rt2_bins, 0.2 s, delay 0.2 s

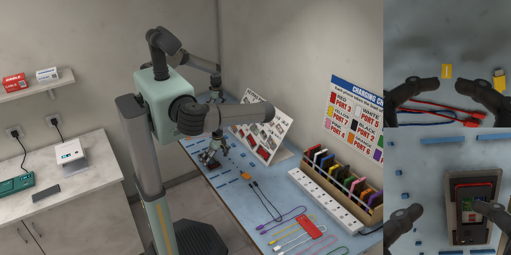R 303 8 901, -1 0 -100, -100 -1 1, 59, tips 0 -39 138, 23 104 128, 0 37 139, -23 103 129. L 577 506 878, 2 1 -100, 100 -2 2, 17, tips 0 18 129, 23 -102 129, 0 -16 130, -23 -103 129. Base. Camera -286 -1141 2066, 29 75 -59, 90 -43 -10

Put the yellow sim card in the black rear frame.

0 144 91 127 128 128 139 176 128 129 128 128 128 128 128 127 128 128 128 128 128 127 128 128 128 128 220 128 128 128 128 128 128 128 128 128 128 128 128 128 128 128
